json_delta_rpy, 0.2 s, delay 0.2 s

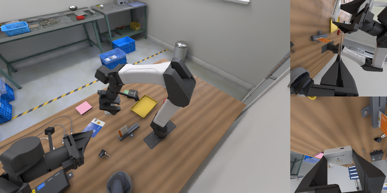R 301 -166 898, 20 46 -87, -93 38 -1, 70. L 194 -18 988, -2 -93 -37, 0 -37 93, 0. Camera -101 -50 1442, 50 -42 -76, -65 -76 0

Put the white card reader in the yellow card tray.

{"right": {"position": {"x": -4.2, "y": 0.9, "z": 3.6}, "rotation": {"roll": 0.8, "pitch": -1.3, "yaw": 7.8}, "grip": 0.79}}
